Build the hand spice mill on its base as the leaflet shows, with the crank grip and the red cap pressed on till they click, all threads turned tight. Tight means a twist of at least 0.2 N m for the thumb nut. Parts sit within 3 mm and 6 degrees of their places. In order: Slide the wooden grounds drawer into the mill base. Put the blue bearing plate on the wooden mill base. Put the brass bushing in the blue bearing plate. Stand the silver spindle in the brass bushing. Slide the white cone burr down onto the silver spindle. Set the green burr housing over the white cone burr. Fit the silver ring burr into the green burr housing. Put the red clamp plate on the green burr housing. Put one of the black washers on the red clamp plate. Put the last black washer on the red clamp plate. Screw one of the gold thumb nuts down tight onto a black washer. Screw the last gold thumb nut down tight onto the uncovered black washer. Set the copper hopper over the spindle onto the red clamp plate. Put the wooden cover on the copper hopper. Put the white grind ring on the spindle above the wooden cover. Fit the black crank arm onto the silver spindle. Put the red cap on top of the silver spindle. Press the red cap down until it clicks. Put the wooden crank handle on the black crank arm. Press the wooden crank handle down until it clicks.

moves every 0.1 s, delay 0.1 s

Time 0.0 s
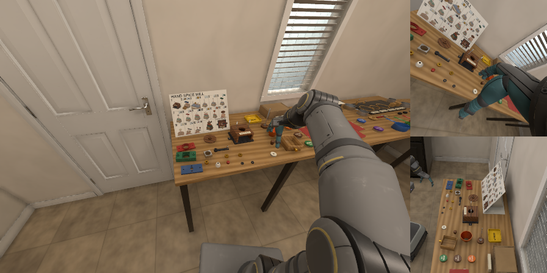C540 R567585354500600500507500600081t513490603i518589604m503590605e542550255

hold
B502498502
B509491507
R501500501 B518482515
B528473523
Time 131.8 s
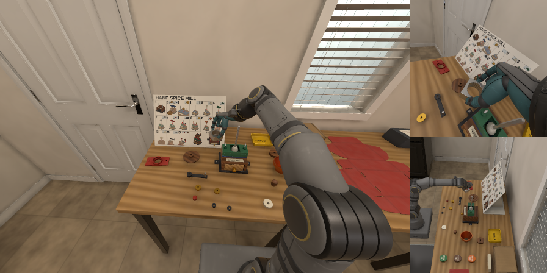C538 R514583364463592484460500592026t512512604i513563605m506538553e542551271

R547472515500526500500
R548474515500526500500
R546480515500525500500
R542488514500523500500
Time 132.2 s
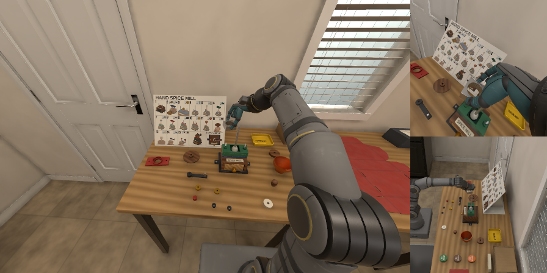C538 R528575368460592494486500599026t512512604i513563605m506538553e543551270

R531504510500517500500
R520519506500512500500
R510534503
R504543501
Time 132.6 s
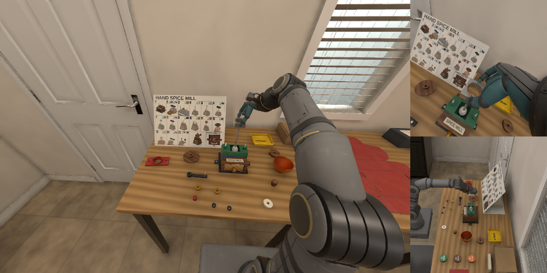C538 R537576372460591501505501600026t512512604i513563605m506538553e544551270

R501549500t502515498
R501552500
R500553500
R501553500
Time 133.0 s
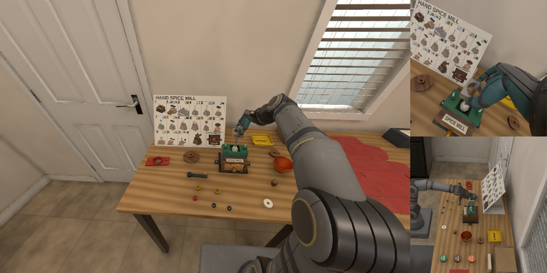C538 R538590372460591502506500600026t513512605i513563605m506538553e544550268

R501548500
R501541500
R501527500
R501515500
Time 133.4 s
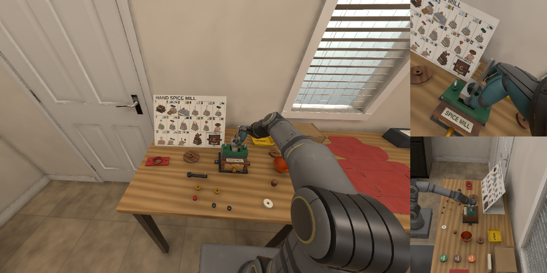C538 R538605372460591502506500600026t513512605i513563605m506538553e544550268

hold
hold
hold
hold
hold
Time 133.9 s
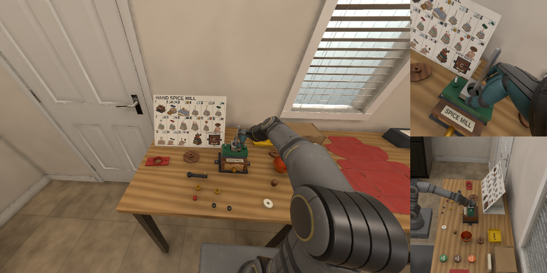C538 R538607372460592502506500600026t513512605i513563605m506538553e544551269

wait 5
R500501501499501500500
R500503501
R500505502
R500505501
R500505501
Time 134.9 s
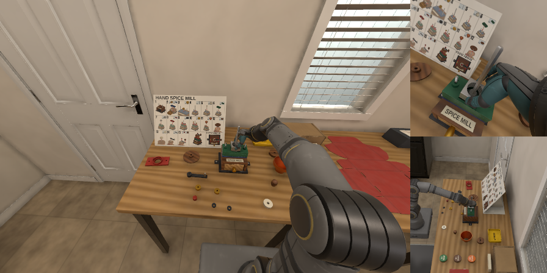C538 R538608372460592502507501600026t513512605i513563605m506538553e544551269

R500505500
R501506500
R501506500
R501507500
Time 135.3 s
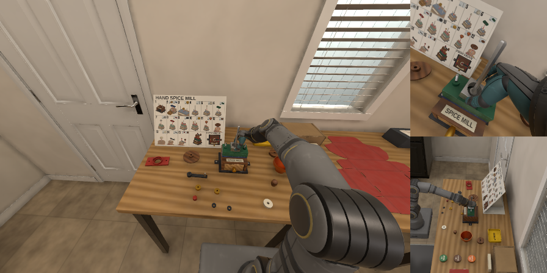C538 R538610372460592502507501600026t513512605i513563605m506538553e544551270

R500508501499500499500
R500499500500500500500
hold
R500498500500500500500
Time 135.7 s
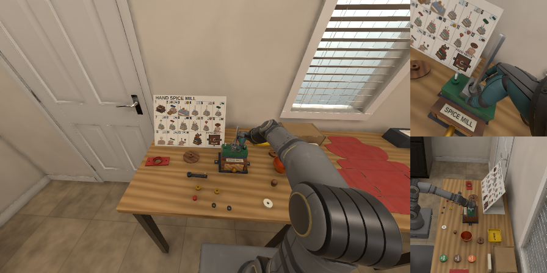C538 R538611372460592502507501600026t513512605i513563605m506538553e544551270

hold
hold
hold
hold
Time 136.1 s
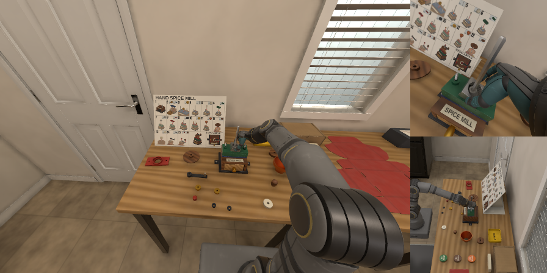C538 R538611372460592502507501600026t513512605i513563605m506538553e544551270

R499500500
R499500500499499500500
R498500500
hold
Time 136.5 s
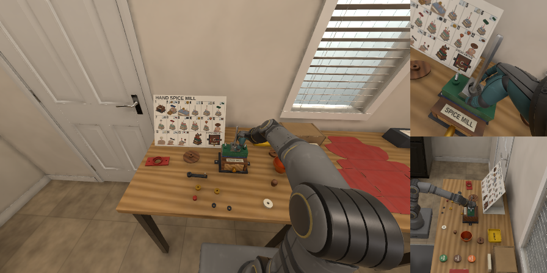C538 R538611372460592501507502600026t513512605i513563605m506538553e544551270

R499501499
hold
hold
R500502500
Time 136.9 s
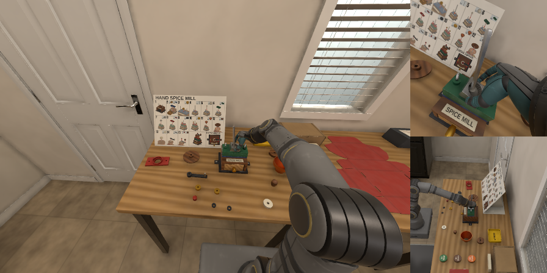C538 R537611372460592501506502600026t513513605i513564605m506538553e544551270

R500503500
R500504500
R500505500
R500506500
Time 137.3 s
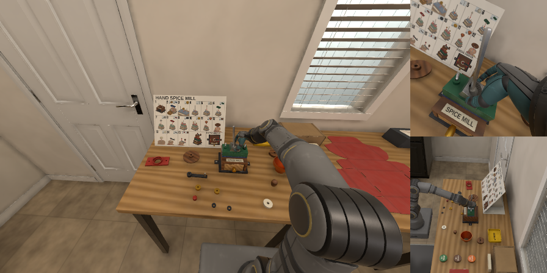C538 R537611372460592501506502600025t513513605i513564605m506538553e544551270

R500499501500500500500
R500499500
hold
hold
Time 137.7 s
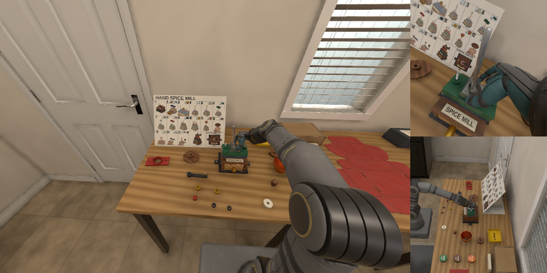C538 R537611372460592501506502600026t513513605i513564605m506538553e544551270

hold
hold
hold
hold
hold
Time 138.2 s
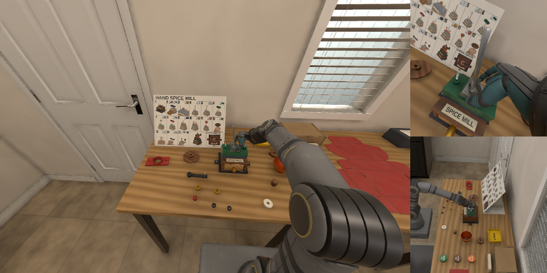C538 R537611372460592501506502600025t513513605i513564605m506538553e544551270

R500500499
hold
R500501498
hold
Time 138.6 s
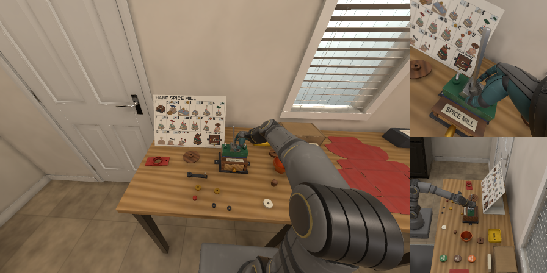C538 R537611372460592501506502600025t513513605i513564605m506538553e544551270

R501501498
hold
R501502498
R500502499
R500503499
R500504499
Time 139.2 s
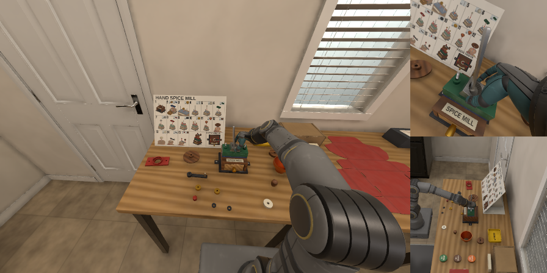C538 R538611371460592501506501600025t513514605i513565605m506538553e544551269

R500506499
R500507500
R500499500
hold
hold
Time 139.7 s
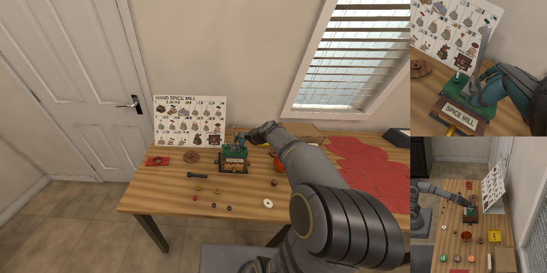C538 R538611372460592501506501600025t514514605i513565605m506538553e544551270

hold
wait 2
R501497499
R501496499
hold
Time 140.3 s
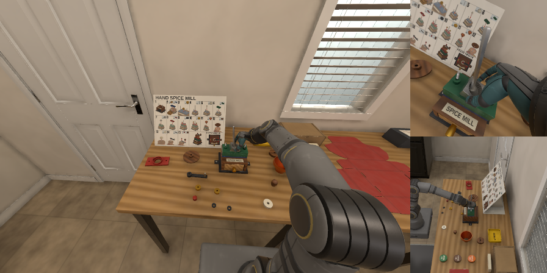C538 R537611371460592501506502600025t513514605i513565605m506538553e544551269

hold
hold
hold
hold
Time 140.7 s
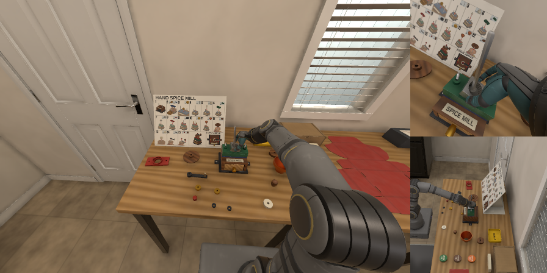C539 R538611371460592501506502600025t513514605i513565605m506538553e544551269

R500498499
hold
hold
hold
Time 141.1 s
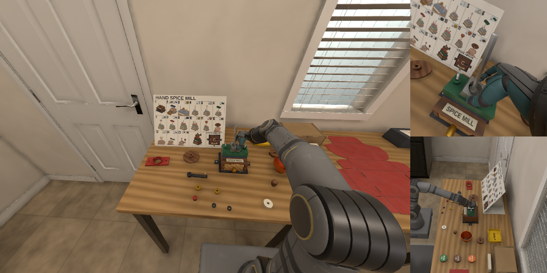C539 R537610371460592501506502600025t513514605i513565605m506538553e544551269

hold
R501498500
R502498501500499499500
R502498501499499497500
R501497501498500494500
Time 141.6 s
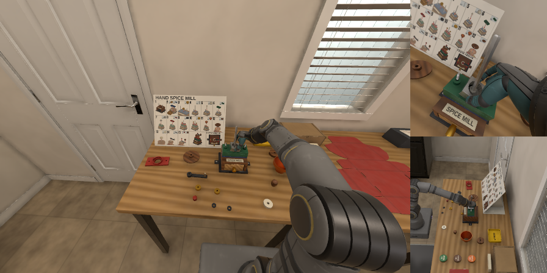C539 R537610371460592501506502600025t513514605i513565605m506538553e544551269

R501496501497500491500
R500496501498500490500
R501497501498500492500
hold
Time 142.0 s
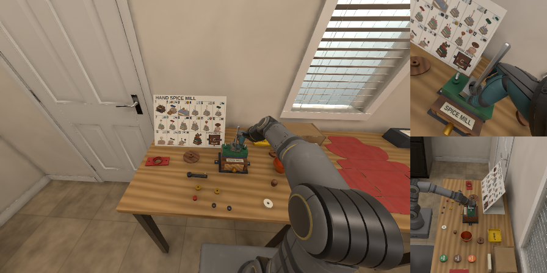C538 R538610372467594499506503600025t513514605i513565605m506538553e544551270

hold
hold
hold
hold
